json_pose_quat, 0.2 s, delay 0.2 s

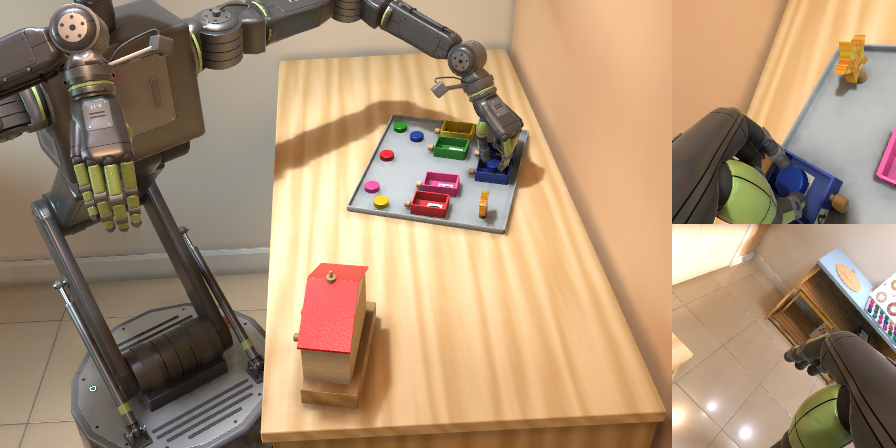R 472 -160 360, -1 0 -100, 94 -34 0, 96, tips 15 -12 123, 21 106 124, 4 106 125, -13 107 122, -28 104 102. L 400 639 42, 0 -1 -100, -100 -7 0, 13, tips 15 -28 124, 16 -66 125, 7 -45 63, -10 -42 56, -22 -41 51. Base. Camera 1395 -447 1000, -66 45 -61, 59 81 -4
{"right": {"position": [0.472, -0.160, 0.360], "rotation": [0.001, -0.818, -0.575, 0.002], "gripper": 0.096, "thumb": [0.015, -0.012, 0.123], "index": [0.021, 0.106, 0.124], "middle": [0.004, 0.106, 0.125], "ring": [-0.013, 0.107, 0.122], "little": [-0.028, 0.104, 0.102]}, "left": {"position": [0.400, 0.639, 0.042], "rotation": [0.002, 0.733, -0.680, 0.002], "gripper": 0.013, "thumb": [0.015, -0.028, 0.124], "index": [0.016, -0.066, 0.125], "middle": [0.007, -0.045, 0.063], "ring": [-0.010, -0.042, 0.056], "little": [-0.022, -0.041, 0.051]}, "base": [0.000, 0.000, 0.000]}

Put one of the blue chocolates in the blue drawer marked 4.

{"right": {"position": [0.473, -0.160, 0.360]}, "left": {"position": [0.401, 0.639, 0.027], "rotation": [0.002, 0.732, -0.682, 0.001], "gripper": 0.015, "thumb": [0.015, -0.025, 0.124], "index": [0.015, -0.068, 0.125], "ring": [-0.010, -0.041, 0.056], "little": [-0.021, -0.041, 0.052]}}
